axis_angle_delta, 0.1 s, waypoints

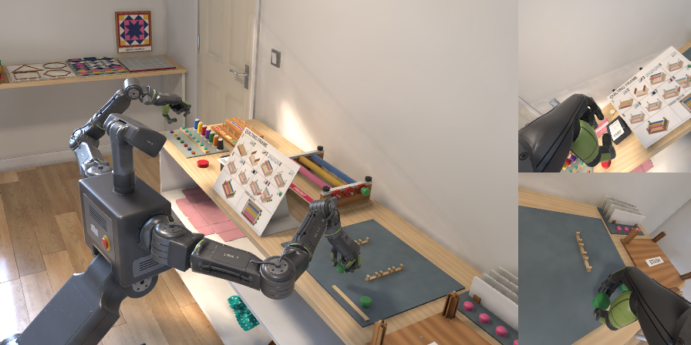R 535 -439 883, 3 17 -99, 53 -84 -13, 26, tips 15 26 124, 24 67 125, 6 67 125, -10 42 56, -22 41 51. L 440 359 1136, 40 -12 -91, -88 24 -42, 16, tips 17 -26 107, 17 -69 108, 6 -44 74, -10 -40 66, -22 -39 60. Base. Camera -572 -1271 1857, 59 67 -44, 77 -64 6

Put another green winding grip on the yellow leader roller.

right position: 2.8 2.6 1.4; rotation: 0.96 -0.18 -0.20 21.7; gripper: 1.2; thumb: 0.2 2.2 -0.7; index: -0.2 -1.2 -0.3; middle: 0.0 -1.0 -0.4; ring: 0.1 -0.1 0.0; little: 0.1 -0.1 0.0
left position: 0.1 -0.1 0.0; rotation: 0.60 0.79 0.15 0.3; gripper: 1.6; thumb: 0.1 0.1 0.1; index: 0.0 0.0 0.0; middle: 0.0 0.0 0.0; ring: 0.0 0.1 -0.1; little: 0.1 0.0 0.0
base: 0.0 0.0 0.0
